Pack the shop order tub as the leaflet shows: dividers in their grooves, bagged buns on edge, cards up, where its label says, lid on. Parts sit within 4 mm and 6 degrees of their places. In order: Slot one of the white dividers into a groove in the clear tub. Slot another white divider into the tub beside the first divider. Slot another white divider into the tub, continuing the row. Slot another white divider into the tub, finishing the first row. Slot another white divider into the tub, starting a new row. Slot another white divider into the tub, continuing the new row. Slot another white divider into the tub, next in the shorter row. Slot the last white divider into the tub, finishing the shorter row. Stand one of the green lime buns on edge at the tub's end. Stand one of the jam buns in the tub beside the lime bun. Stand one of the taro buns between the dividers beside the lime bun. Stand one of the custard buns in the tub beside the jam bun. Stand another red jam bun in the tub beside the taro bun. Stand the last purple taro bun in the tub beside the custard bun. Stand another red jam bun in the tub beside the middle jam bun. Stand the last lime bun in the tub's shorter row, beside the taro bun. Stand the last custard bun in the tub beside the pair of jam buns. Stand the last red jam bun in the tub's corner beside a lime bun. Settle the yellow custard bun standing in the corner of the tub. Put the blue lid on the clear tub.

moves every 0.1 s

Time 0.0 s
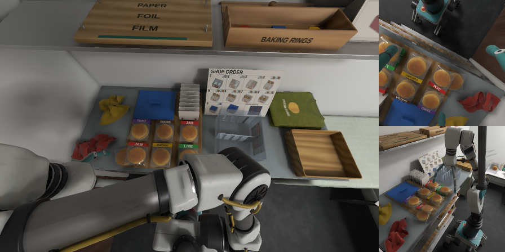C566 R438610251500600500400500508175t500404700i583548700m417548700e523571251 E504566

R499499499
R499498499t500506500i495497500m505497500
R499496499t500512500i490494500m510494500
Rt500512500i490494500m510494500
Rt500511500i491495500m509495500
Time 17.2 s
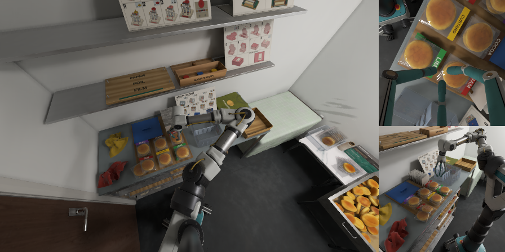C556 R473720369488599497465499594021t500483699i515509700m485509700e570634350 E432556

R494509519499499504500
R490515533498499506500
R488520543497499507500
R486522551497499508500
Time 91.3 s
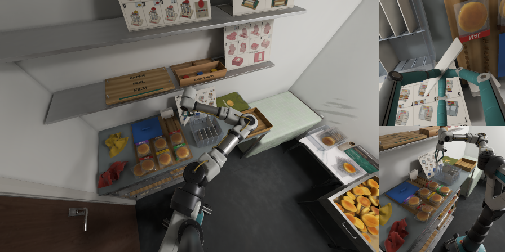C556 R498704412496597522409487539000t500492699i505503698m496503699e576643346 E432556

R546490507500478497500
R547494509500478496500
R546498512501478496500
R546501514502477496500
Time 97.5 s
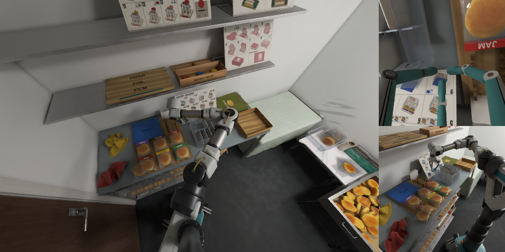C556 R484733416518596522408508539020t500484699i515509699m486508699e555650364 E432556

R440521519506521499500
R446516528507522500500
R452510533508522501500
R457505538508522502500
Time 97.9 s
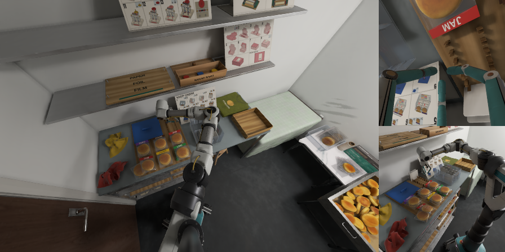C556 R465739425525594523422506562020t500484699i515509699m486508699e532658373 E432556

R461501541508522503500e443513510
R464499545509522504500
R466497546510522504500
R468496546510521505500
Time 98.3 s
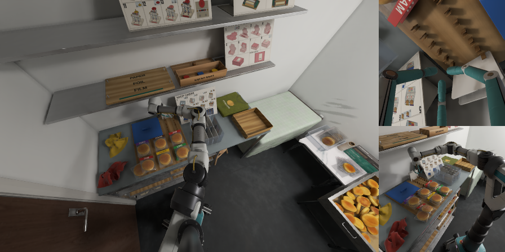C556 R453740441528593524441497581020t500484699i515509699m486508699e512662376 E432556

R470495544509520505500
R475495537508517504500
R481496527506513503500
R490497516
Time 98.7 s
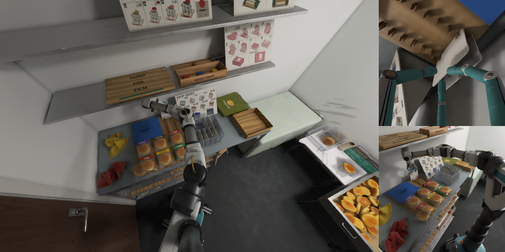C556 R444739454530592525460488591020t500484699i515509699m486508699e493665375 E432556

R496497506503503501500
R500498501
hold
hold
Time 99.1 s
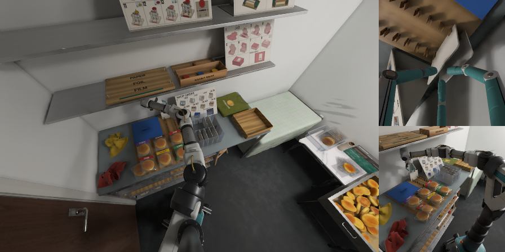C556 R442739457530592527463485592020t500484699i515509699m486508699e490665375 E432556

hold
hold
hold
R503498497
R504497496
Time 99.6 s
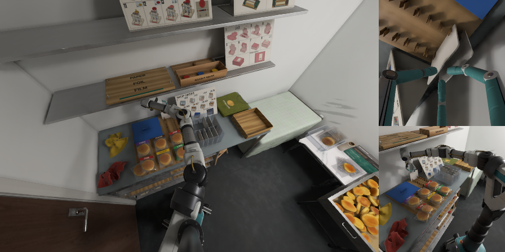C556 R443739457530592527463485592020t500484699i515509699m486508699e491665375 E432556

hold
hold
hold
hold
R499506498
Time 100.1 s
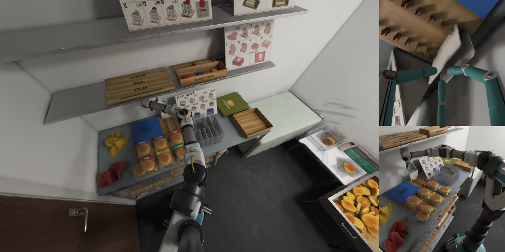C556 R443739456530592527463485592020t500484699i515509699m486508699e492665375 E432556

R499513499
R499517499
R501515499
R501508498
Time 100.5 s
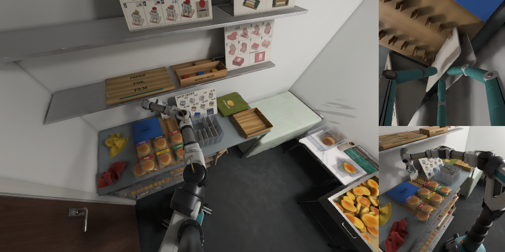C556 R443744457530592527463485592020t500484699i515509699m486508699e490667374 E432556

hold
R501500497
hold
hold
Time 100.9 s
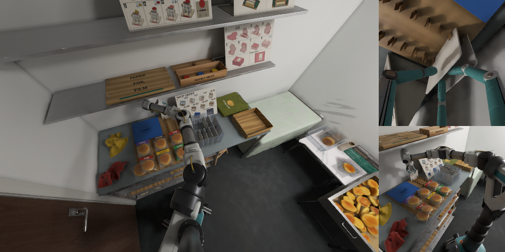C556 R443745457530592527463485592020t500484699i515509699m486508699e490668374 E432556

hold
R501499497t500504500i497498500m503498500
R501500497
Rt500504500m503498500
Rt500504500i497498500m503498500
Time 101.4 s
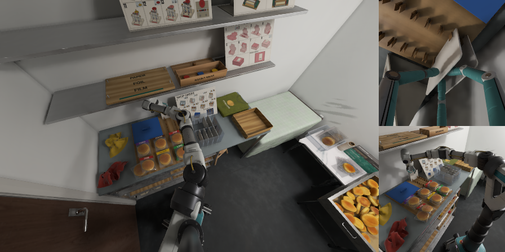C556 R443746456530592527463485592013t500488699i512507699m489506699e490668374 E432556

Rt500504501i497498501m503498501
Rt500504500m503498500
Rt500505500i497498500m504498500
R501497498t500500499i495497500m505497500
R501489498i499499500
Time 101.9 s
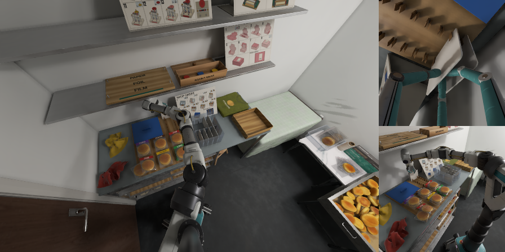C556 R443745456530592527463485592005t500492700i508505700m493505700e490668374 E432556

R501479497m505496500
R502473492500499500500t500507498i496497497m505496497
R504474485500496499500t500511497i490494495m509494494
R508482471500491498500t500514496i486492494m512492493e532491505
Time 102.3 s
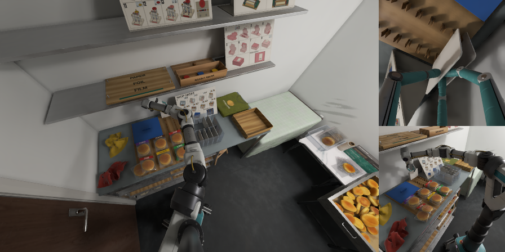C556 R443739455529592527461485591001t500492699i506504699m496504699e494666375 E432556

R512490456500486497500t500512496e546492505
R516495442500482497500m512491494e554491504
R517496435499480496500m511491494
R519495435499479495500
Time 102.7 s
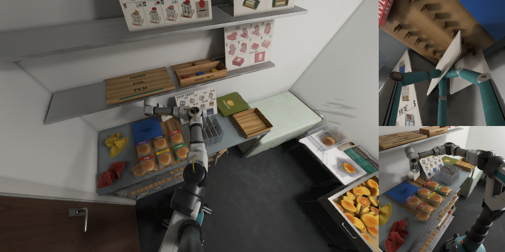C556 R447736439527590534444486582000t500493699i505504699m496504699e512663376 E432556

R522492438498479495500
R527485446497479494500
R532476454496479494500
R538466466494479494500
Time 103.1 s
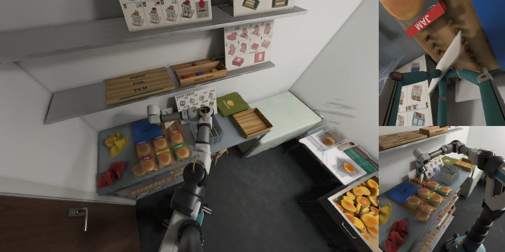C556 R455732420523589539424492565000t500493699i505504699m496504699e528659374 E432556

R543459477493480494500
R548455487492480495500
R552454493492480495500e554489479
R555457497493480496500
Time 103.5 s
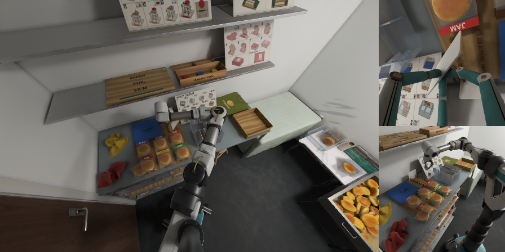C556 R470718415519591537411501545000t500493699i505504699m496504699e546653369 E432556

R557462499493479497500
R558469501494479498500
R559475503495479499500
R560482505497478500500
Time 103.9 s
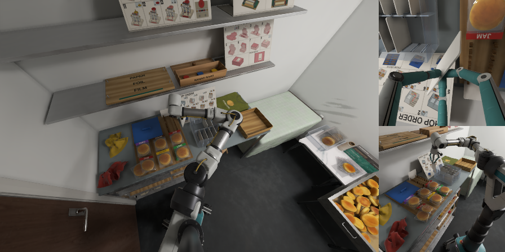C556 R489707415512593534402505521000t500493699i505504699m496504699e565651357 E432556

R560487506498478501500e552501453
R561493508499478502500
R560498509500479502500
R559503510501479503500m510491495
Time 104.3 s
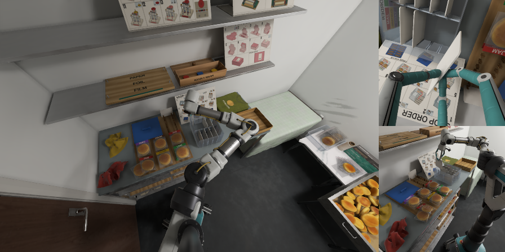C556 R508704418502594534400504495000t500493699i505504699m496504699e581651340 E432556

R556505510502480503500e533511453
R547505508503484503500e524514463
R536505506503488502500
R520502504502493501500
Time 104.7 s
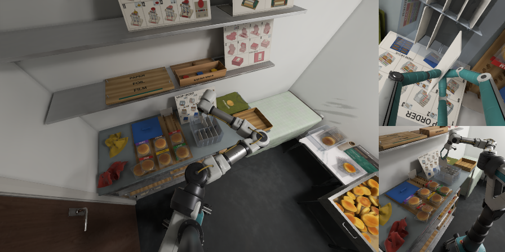C556 R524707421491593536403500475000t500493699i505504699m496504699e590655326 E432556

R509501501501496500500
R501499500
hold
hold
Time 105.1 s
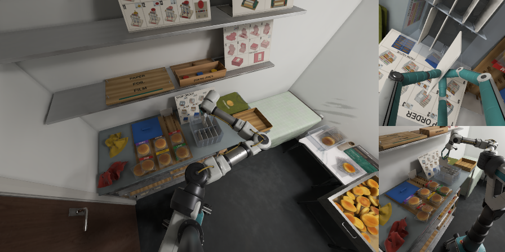C556 R527708422489593536404500472000t500493699i505504699m496504699e592656324 E432556

hold
hold
R498499499
R496499500
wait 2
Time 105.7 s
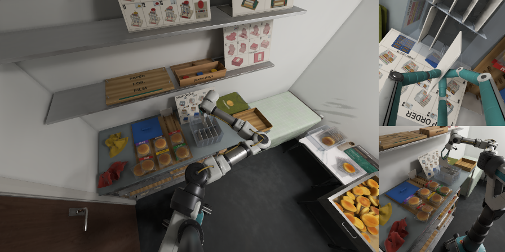C556 R526708422490593536404500472000t500493699i505504699m496504699e591655325 E432556

hold
hold
R499508500499500500500
R499519502498501500500t499512496
R499533503
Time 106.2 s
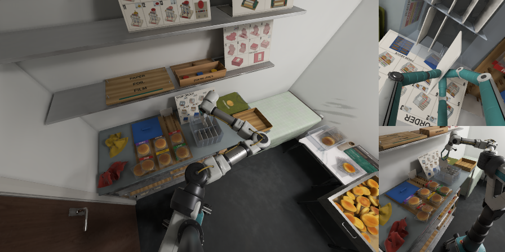C556 R526712423490593535404500472000t500493699i505504699m496504699e591655325 E432556

R498540503e497508505
R499538502e499510503
R499531501e498509503
R499524500e497506504
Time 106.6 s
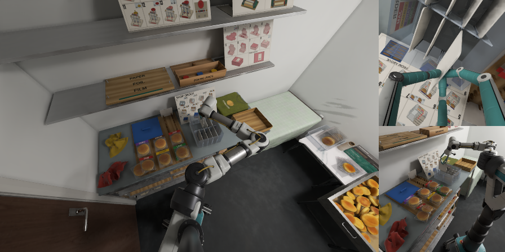C556 R526723424490593534404500472000t500493699i505504699m496504699e591658326 E432556

R499522499e499506503
R498525499e498506504
R499532498t499512495m509491496e498507504
R499537499e497508505
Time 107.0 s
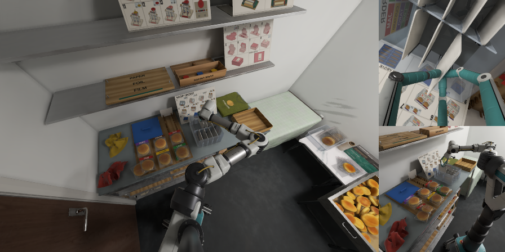C556 R526734424490593534404500473000t500493699i505504699m496504699e591659326 E432556

R499539499e496510506
R499535499e496511506
R499529498
R499519498
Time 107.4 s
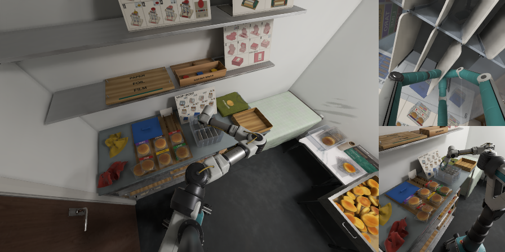C556 R526746424490593535404500473000t500493699i505504699m496504699e590662327 E432556

R499508499
hold
R499499499
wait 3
R499500499t499509497i492493497m507493497
R499499499t500503499i497498499m502498499
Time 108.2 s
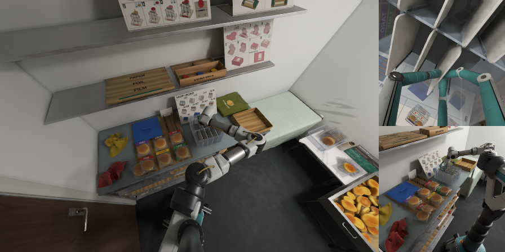C556 R526747424490593535404500473000t500493699i505504699m496504699e590662327 E432556

R499488499t500499500i501500500m499500500
R499474499t500499500i501501500m499501500e499494503
R497459499t500499500i502501500m498501500e500493501
R494451497499502500500t500498500m498501500e499492503
